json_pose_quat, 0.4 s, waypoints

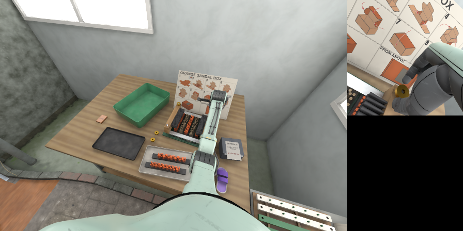R 809 117 120, 1 0 -100, 100 7 1, 20, tips 21 27 149, 20 82 149, 8 52 88, -13 49 78. Base. Head 28 48. Camera 99 36 811, 59 31 -74, 47 -88 0
{"arm": {"position": [0.809, 0.117, 0.120], "rotation": [0.005, 0.682, 0.732, 0.003], "gripper": 0.020, "thumb": [0.021, 0.027, 0.149], "index": [0.020, 0.082, 0.149], "middle": [0.008, 0.052, 0.088], "ring": [-0.013, 0.049, 0.078]}, "base": [0.000, 0.000, 0.000], "head": [0.488, 0.837]}

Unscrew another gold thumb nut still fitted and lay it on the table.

{"arm": {"position": [0.805, 0.118, 0.120], "rotation": [0.004, 0.681, 0.732, 0.001], "gripper": 0.018, "thumb": [0.020, 0.030, 0.149], "index": [0.020, 0.082, 0.150], "middle": [0.008, 0.052, 0.089], "ring": [-0.013, 0.048, 0.078]}}
